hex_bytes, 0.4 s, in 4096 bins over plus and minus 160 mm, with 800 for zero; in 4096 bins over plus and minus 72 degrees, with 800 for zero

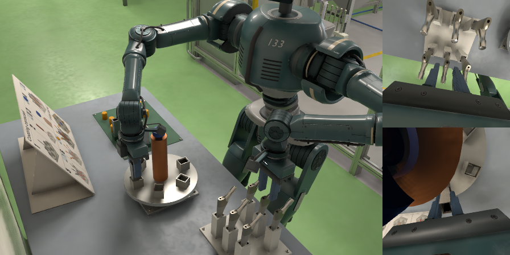R -160 784 895, 0 100 0, 51 0 -86, 19. L 208 727 753, -1 100 -1, -51 0 86, 33. Base. Camera 895, 1 57 82, 100 -1 0

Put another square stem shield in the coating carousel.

80080088C800800800FEF800800800800800800B3C800800800
